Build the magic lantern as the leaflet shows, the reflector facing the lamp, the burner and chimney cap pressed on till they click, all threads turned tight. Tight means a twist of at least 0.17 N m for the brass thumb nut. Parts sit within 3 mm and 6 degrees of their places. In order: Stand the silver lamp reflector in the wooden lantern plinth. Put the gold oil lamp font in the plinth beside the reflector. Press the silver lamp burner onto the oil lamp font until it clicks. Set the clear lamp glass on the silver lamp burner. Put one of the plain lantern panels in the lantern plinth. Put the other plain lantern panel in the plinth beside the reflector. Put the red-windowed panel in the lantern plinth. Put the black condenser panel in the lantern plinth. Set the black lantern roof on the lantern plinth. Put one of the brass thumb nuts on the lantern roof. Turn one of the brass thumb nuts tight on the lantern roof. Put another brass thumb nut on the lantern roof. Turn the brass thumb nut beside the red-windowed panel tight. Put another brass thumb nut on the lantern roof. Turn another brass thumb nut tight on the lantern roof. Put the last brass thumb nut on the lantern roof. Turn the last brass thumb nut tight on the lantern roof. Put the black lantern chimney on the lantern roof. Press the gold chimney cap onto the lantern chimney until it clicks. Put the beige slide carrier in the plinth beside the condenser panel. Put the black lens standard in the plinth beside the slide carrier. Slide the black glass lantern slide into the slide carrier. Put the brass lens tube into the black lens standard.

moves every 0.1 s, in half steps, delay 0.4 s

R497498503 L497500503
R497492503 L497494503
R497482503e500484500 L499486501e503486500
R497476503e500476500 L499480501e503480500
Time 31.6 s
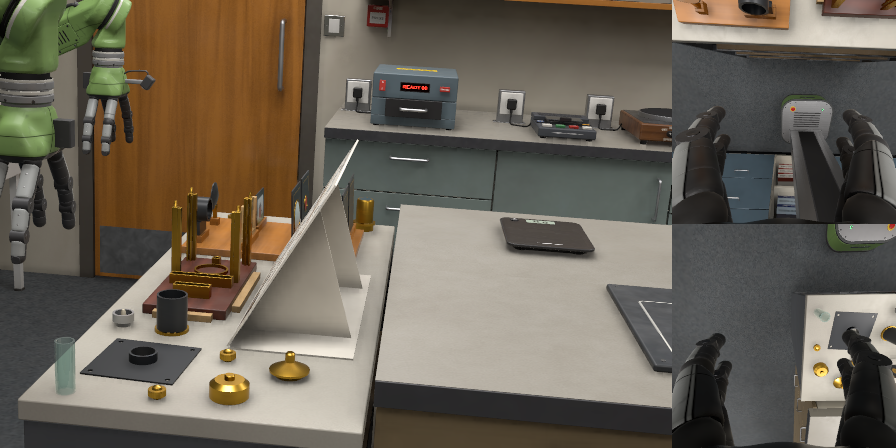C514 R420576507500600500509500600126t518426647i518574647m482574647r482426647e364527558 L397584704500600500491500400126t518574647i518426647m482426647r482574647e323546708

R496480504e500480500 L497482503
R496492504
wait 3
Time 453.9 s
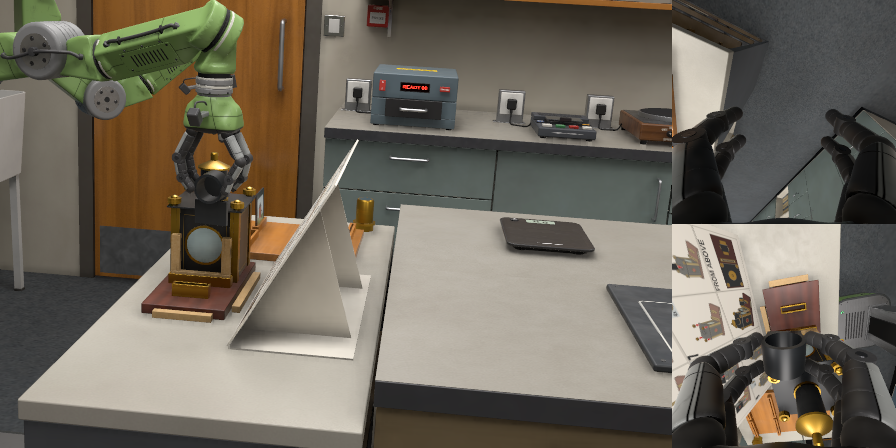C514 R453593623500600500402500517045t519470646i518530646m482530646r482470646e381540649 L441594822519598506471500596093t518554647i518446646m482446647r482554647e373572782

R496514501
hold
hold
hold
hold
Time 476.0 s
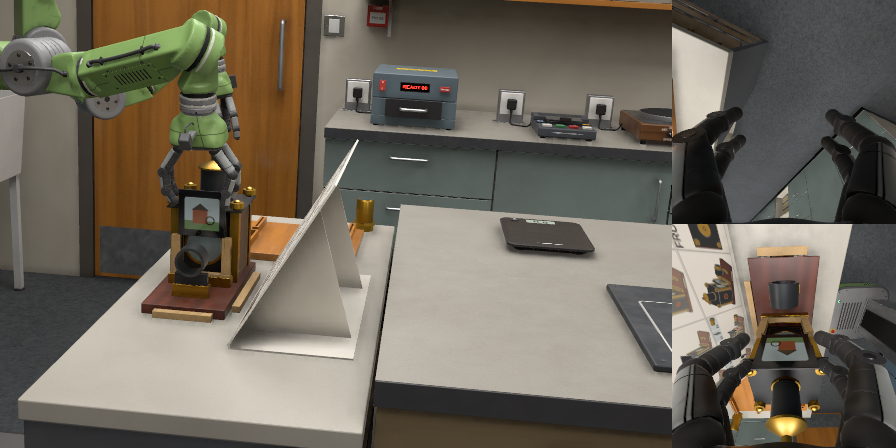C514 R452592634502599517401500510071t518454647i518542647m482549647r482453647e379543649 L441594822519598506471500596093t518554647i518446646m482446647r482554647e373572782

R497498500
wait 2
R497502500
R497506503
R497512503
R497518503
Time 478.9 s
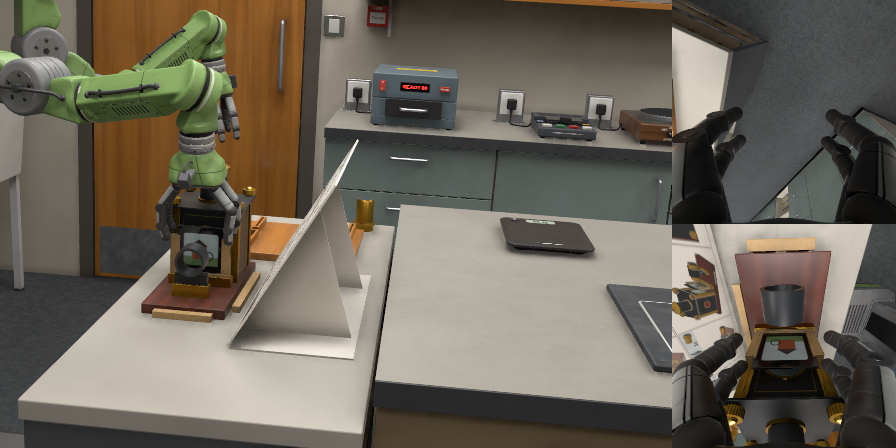C514 R452608634502599517401500510092t518446647i518554647m482554647r482446647e378551650 L441594822519598506471500596093t518554647i518446646m482446647r482554647e373572782

R499496499
R499494499
R497494500
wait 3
R499488499
R499474499
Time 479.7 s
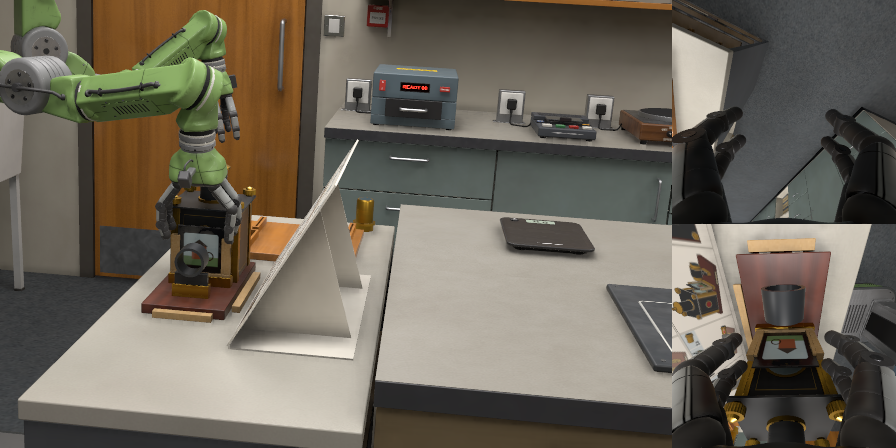C514 R452607634502599517401500510092t518446647i518554647m482554647r482446647e378551650 L441594822519598506471500596093t518554647i518446646m482446647r482554647e373572782

R497458500
R497446500t500505500i500498500m500498500r500502500
R497436500t500510500i500493500m500492500r500508500
R497432494499500501500t500513500i500489500m500489500r500511500
R493430476494504503500t500508500i500489500m500489500r500511500
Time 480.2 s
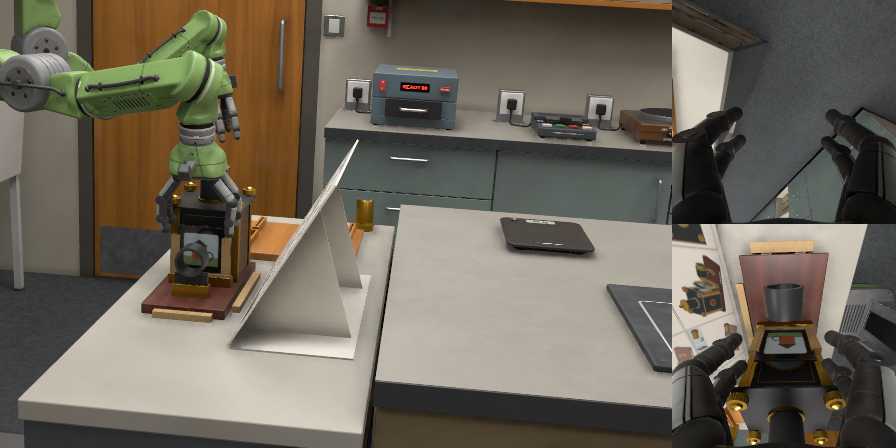C514 R452602634502599517401501510092t518446647i518554647m482554647r482446647e378549649 L441595822519598506471500596093t518554647i518446646m482446647r482554647e373572782

R487430453489508503500t500504500i500490500m500495500r500504500
R485436428483514503500t500503500i500496500m500495500r500505500
R479448411480518506500t500494500m500499500r500501500
R479464414484514504500t500498499i500494499m500492499r500508499
R482478428490508501500t500503500i500498500m500498500r500502500
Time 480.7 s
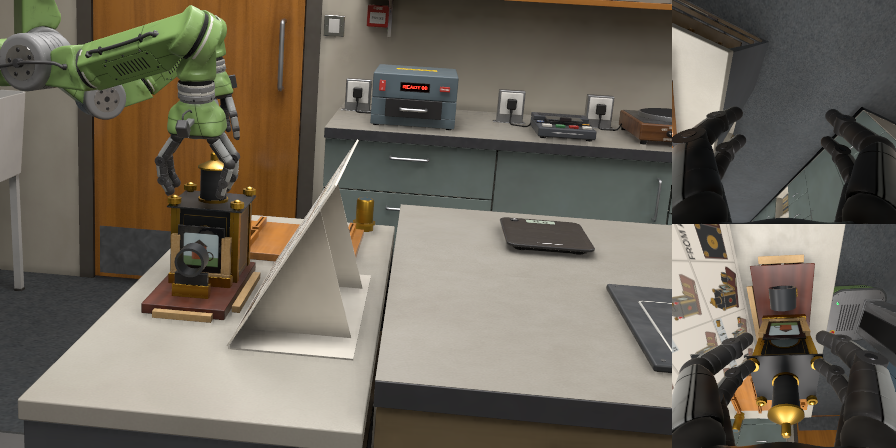C514 R451583629502599512401500513067t518459647i518541647m482542647r482458647e379538648 L441595822519598506471500596093t518554647i518446646m482446647r482554647e373572782

R487488450t500504500i500497500m500497500r500503500
R492490472t500504500i500498500m500497500r500503500
R496492487497500500500t500501500i500501500m500500499r500501500
Rt500502500m500502500r500499500
Rr500498500
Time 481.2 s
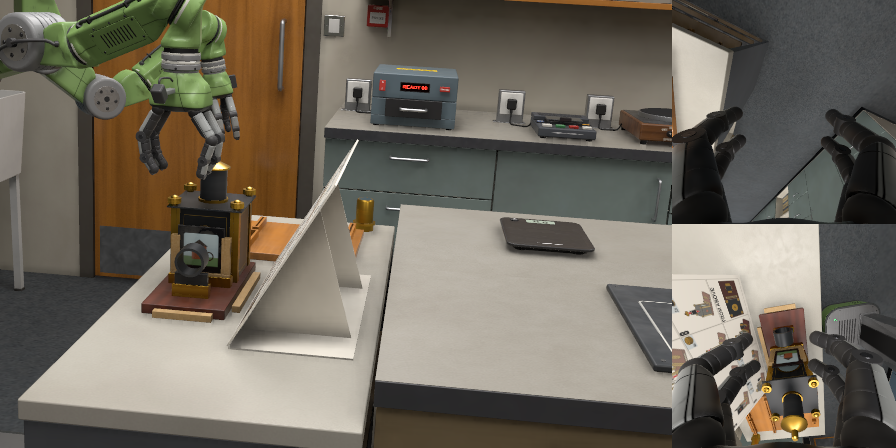C514 R446574608500600501403500523061t518460647i518537647m482537647r482462647e380532642 L441594822519598506471500596093t518554647i518446646m482446647r482554647e373572782

hold
R497500500
B506505500
B515515500
B525525500
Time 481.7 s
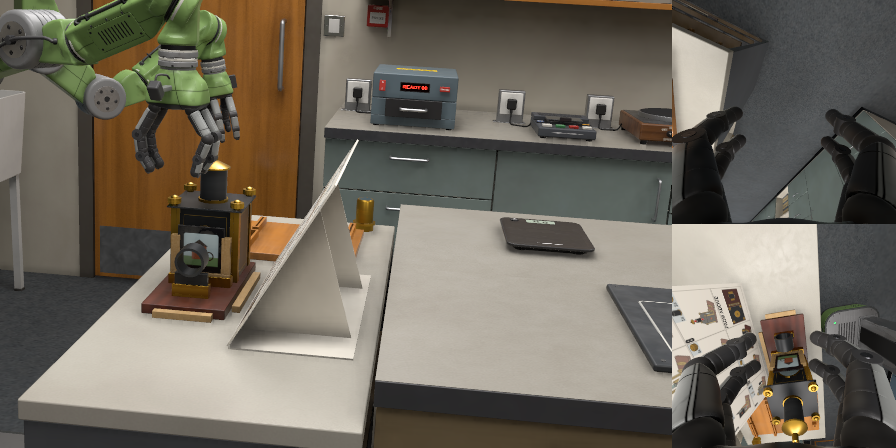C514 R446574606500600500403500523059t518462647i518537647m482538647r482463647e380531641 L441594822519598506471500596093t518554647i518446646m482446647r482554647e373572782

B533532500
B540538501
B542541501
B542541500
B538536500
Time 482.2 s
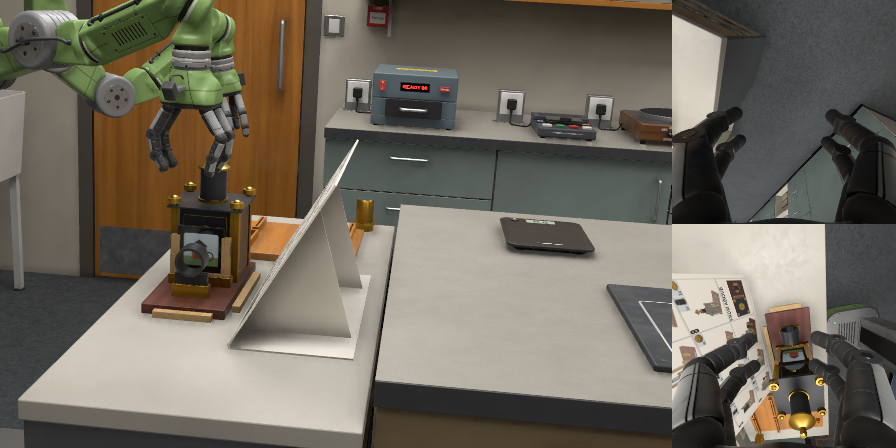C514 R456574614501600500403501524059t518462647i518537647m482538647r482462647e391531650 L450594830519598506471500596093t518554647i518446646m482446647r482554647e384572791

B532531500
B523523500
B514514500
hold
hold
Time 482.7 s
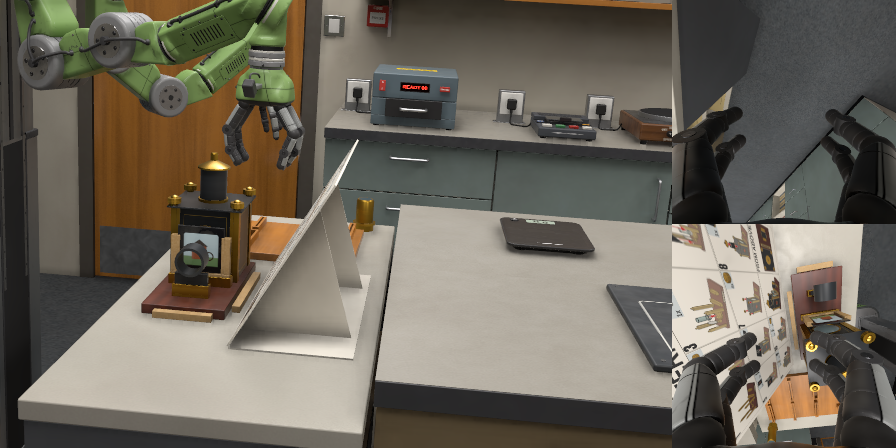C514 R481574635500600499403500523059t518462647i518537647m482538647r482462647e414531669 L475595850519598506471500596093t518554647i518446646m482446647r482554647e407572809

hold
hold
hold
hold
hold
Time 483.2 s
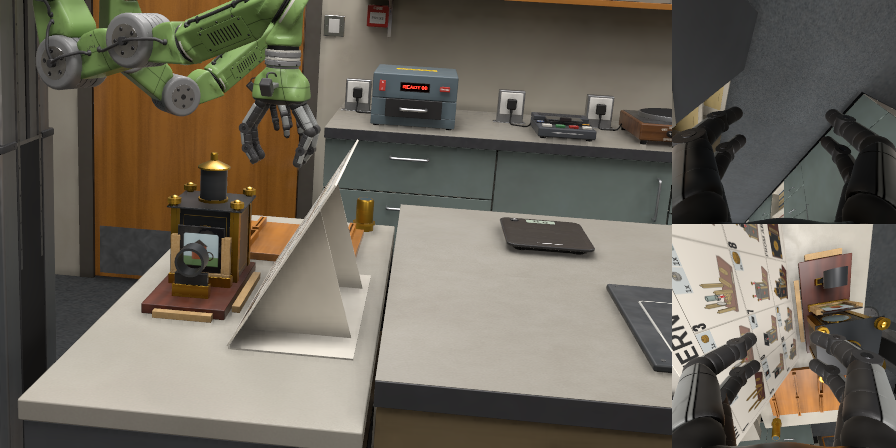C514 R483574637500600500403500523059t518462647i518537647m482538647r482462647e417531672 L478594852519598506471500596093t518554647i518446646m482446647r482554647e410572812

hold
hold
hold
R497502500 L499500499
R500512500e504514499 L500512500e503514500
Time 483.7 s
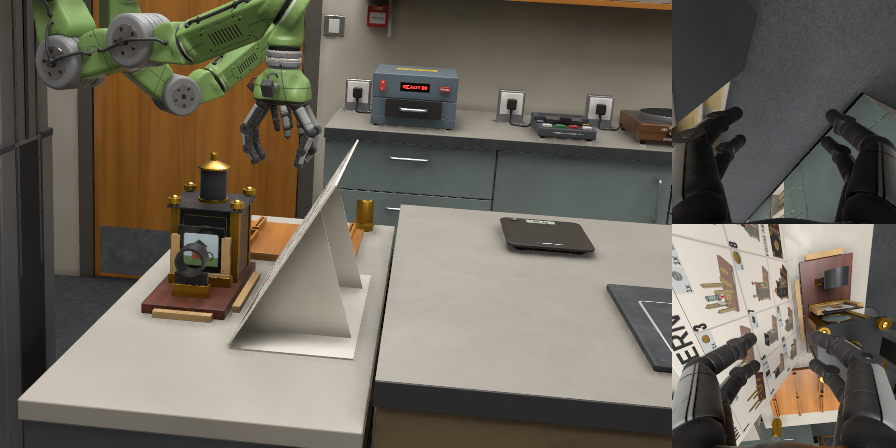C514 R485574637500600500403500523059t518462647i518537647m482538647r482462647e418531672 L479595853519598506470500596093t518554647i518446646m482446647r482554647e411572812

R500524500e503526500 L500526500e503526500
R499528501e501528499 L499530501e501530501
R497518500e501520499 L497518500e501520501
hold
hold
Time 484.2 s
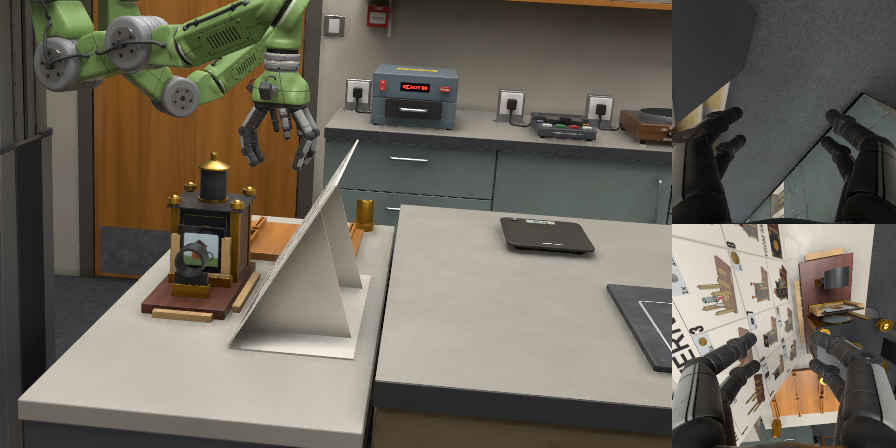C514 R484577637500600500403500523059t518462647i518537647m482538647r482462647e418534672 L478598852519598506470500596093t518554647i518446646m482446647r482554647e411575812

hold
hold
R499500501
L501500496500498500500t500494500i500506500m500505500r500496500
L503500486500494500500t500488500i500511500m500511500r500490500
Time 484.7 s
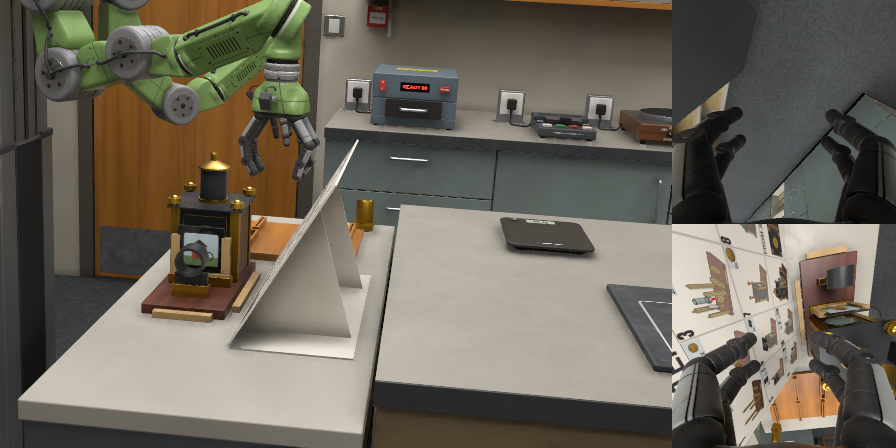C514 R484579637500600500403500523059t518462647i518537647m482538647r482462647e418537672 L478600852519598506471500596093t518554647i518446646m482446647r482554647e411577812

L510502467497488500500t500488500i500513500m500512500r500489500
L520504446494480500500i500513500m500512500r500489500
L531508427492464500500i500505500m500510500r500489500
L544508411489446500500t500497500i500505500m500505500r500495500
L550508408487432501500t500497500i500504500m500504500r500495500
